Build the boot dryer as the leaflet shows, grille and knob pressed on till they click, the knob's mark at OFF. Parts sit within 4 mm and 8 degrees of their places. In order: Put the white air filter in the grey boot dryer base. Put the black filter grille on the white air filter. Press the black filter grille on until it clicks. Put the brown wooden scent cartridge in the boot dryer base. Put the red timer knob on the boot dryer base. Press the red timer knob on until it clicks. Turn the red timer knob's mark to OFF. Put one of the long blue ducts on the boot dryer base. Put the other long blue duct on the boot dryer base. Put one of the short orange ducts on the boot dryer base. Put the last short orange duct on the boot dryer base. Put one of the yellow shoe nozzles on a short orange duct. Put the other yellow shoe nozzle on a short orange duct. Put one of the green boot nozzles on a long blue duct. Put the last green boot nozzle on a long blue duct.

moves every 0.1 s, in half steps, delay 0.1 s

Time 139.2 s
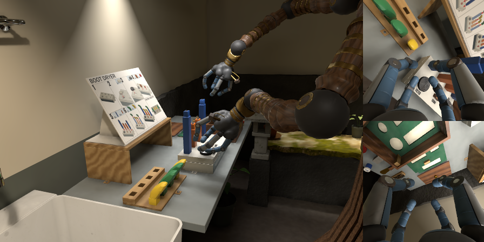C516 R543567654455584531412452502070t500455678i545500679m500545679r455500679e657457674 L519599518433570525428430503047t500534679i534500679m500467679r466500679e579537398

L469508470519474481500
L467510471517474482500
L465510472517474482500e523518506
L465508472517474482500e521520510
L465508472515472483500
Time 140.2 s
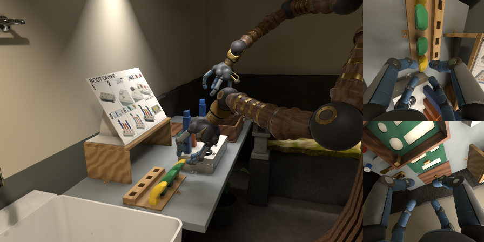C516 R543567654455584531412452502070t500455678i545500679m500545679r455500679e657457674 L503604505446582519421459454047t500534679i534500679m500467679r466500679e588544398

hold
hold
L494514502
L484528505
L481534507
L481534507
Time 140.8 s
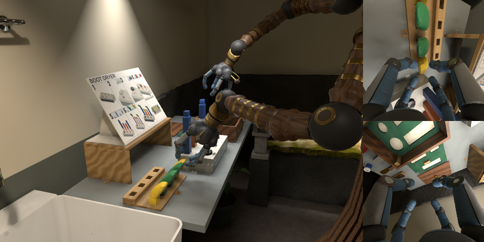C516 R543567654455584531412452502070t500455678i545500679m500545679r455500679e657457674 L501607506446582519422459453047t500534679i534500679m500467679r466500679e588545400

L484530505
L488522503
L489518502
L491516501
L496508500
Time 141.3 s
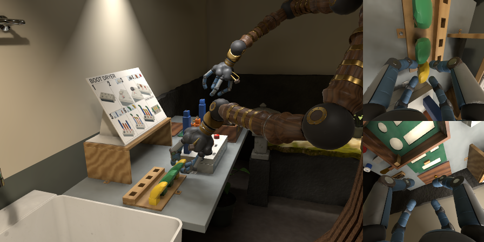C516 R543567654455584531412452502070t500455678i545500679m500545679r455500679e657457674 L496615508446582519421459453047t500534679i534500679m500467679r466500679e586546404

hold
L501498497
Lt500497500i497500500m500503500r502500500
Lt500495500i495500500m500505500r504500500
Lt500495500m500505500r505500500
Lt500495500i495500500m500505500r505500500
Lt500495500i495500500m500505500r505500500
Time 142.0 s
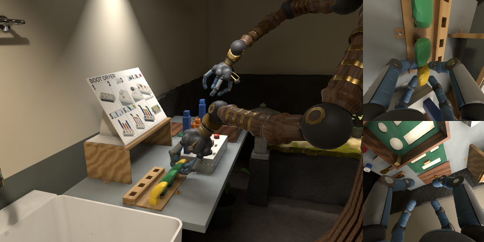C516 R543567654455584531412452502070t500455678i545500679m500544679r455500679e657457674 L496617508446582519422459453040t500530679i530500679m500470679r469500679e586546405

Lt500499500i495500500m500505500r505500500
Li498500500m500501500r500499500
Lt500493497i492500496m500509496r508500496
Lt500487493i484500491m500516491r516499491
Lt500485493i481500490m500519490r520500490
Lt500489495i486501493m500516492r515500493
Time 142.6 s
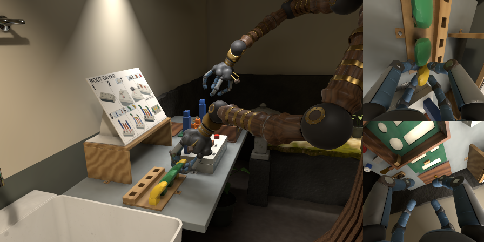C516 R543567654455584531412452502070t500455678i545500679m500545679r455500679e657457674 L496617508446582519422459453033t500527679i526500679m500474679r472500679e586546405

Li486501493
hold
Lr514499493
hold
L503494498
L503476498
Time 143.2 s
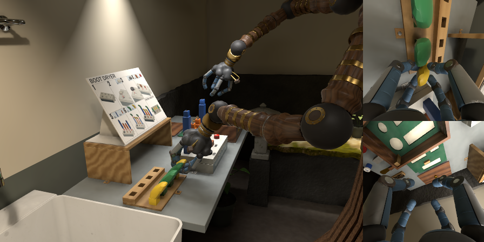C516 R543567654455584531412452502070t500455678i545500679m500544679r455500679e657457674 L496617508446582519422459453032t500526679i526499678m500475679r473501678e586546405

L503456498
L508444502i486502493m499515493
L518438510e489492502
L537434521499500498500t500488494i485502492m499516492r515499493e493498507
L556430531t500487494i483502491m499518491r517499492
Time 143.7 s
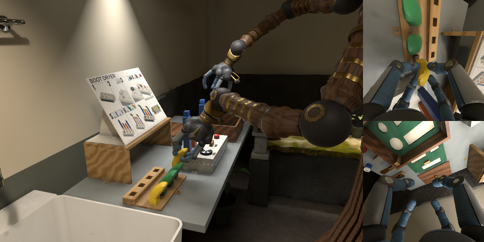C516 R543567654455584531412452502070t500455678i545500679m500545679r455500679e657457674 L498603510446582519422459453032t500526679i526500678m500475679r473501678e584544403

L564428537t500485492i481503489m499520489r520499490
L565426539i480503489m499521488
L567428540
L563430543499500498500
L560430552
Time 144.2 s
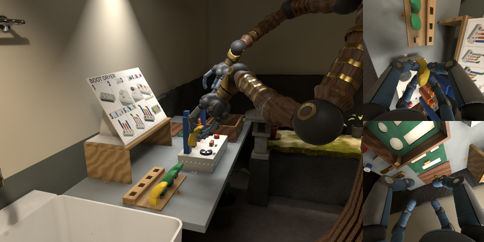C516 R543567654455584531412452502070t500455678i545500679m500545679r455500679e657457674 L516583521446582519421459453032t500526679i525500678m500475678r473501678e582544408

L555434560
L544442572
L531450585499500498500
L515464593t500485492m498520489r520498489
L501478597
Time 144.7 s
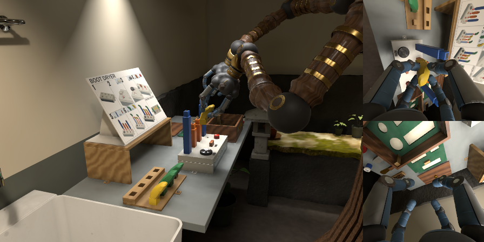C516 R543567654455584531412452502070t500455678i545500679m500545679r455500679e657457674 L527567541448583518421460454032t500526679i525500678m500475678r473501678e572543427

L490488599
L483496599500502500500
L480504591
L483510577i480504489
L490520547
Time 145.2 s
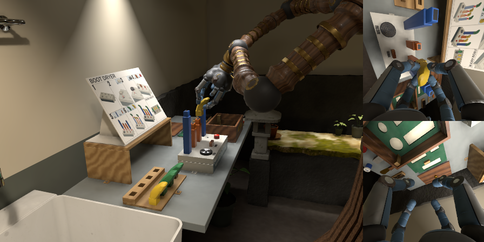C516 R543567655455584531412452502070t500455678i545500679m500545679r455500679e657457674 L524566569449584517420460455032t500526679i525500678m500475678r473501678e562536454

L495526518
L498518501
Lt500487493i483505491m498517491r517497491
Lt500489495i486505494m498514494r514497494
hold
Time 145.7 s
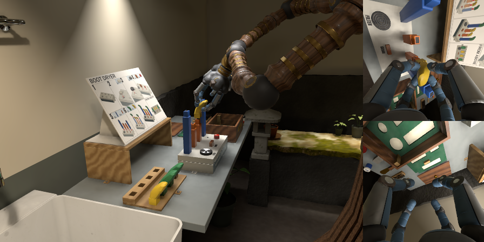C516 R543567654455584531412452501070t500455678i545500679m500545679r455500679e657457674 L523571574448584518420460455032t500526679i525500678m500475678r473501678e562535459

Li486504493
Lm497514493
hold
hold
L502502496
L502506496
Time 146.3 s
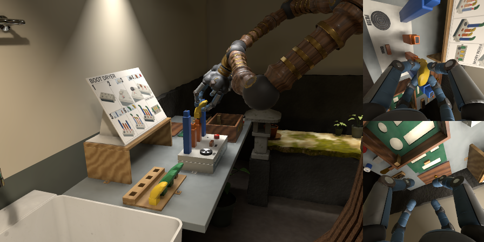C516 R543567654455584531412452502070t500455678i545500679m500544679r455500679e657457674 L522571574448584518420460455032t500527679i526500678m500475679r473501678e562535459

L501508497
L501510497
L502510496
L502510496
L502510496
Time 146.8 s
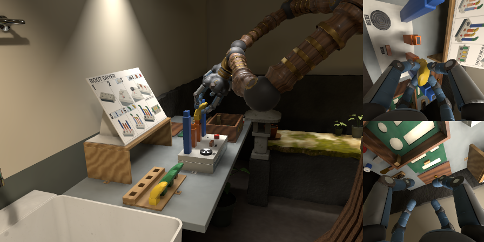C516 R543567654455584531412452502070t500455678i545500679m500545679r455500679e657457674 L522573573448584518420460455032t500527679i526500678m500475679r473501678e563536459

L502508496
L501508497
L501510497
L503510498i486505492r514498493
L502508496
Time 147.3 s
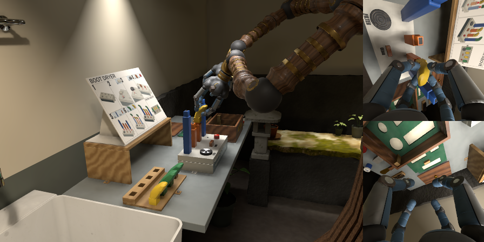C516 R543567654455584531412452502070t500455678i545500679m500545679r455500679e657457674 L522577573448584518420460455032t500527679i526500678m500475679r473501678e564538458

L501508497
hold
hold
hold
Lt500491496i489504495m497510495r511498495
